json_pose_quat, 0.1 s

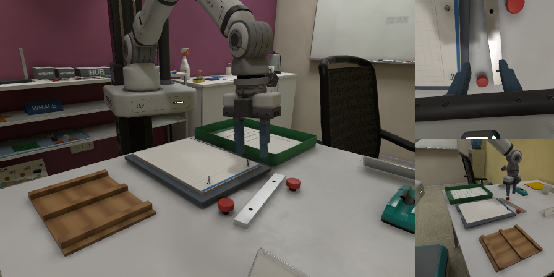R 754 44 108, 11 1 -99, 89 44 11, 44. Base. Camera 1188 -300 318, -83 45 -32, 47 88 1
{"arm": {"position": [0.754, 0.044, 0.108], "rotation": [0.044, 0.528, 0.847, 0.035], "gripper": 0.044}, "base": [0.000, 0.000, 0.000]}

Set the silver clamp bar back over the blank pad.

{"arm": {"position": [0.775, 0.057, 0.099], "rotation": [0.000, 0.507, 0.862, 0.002]}}
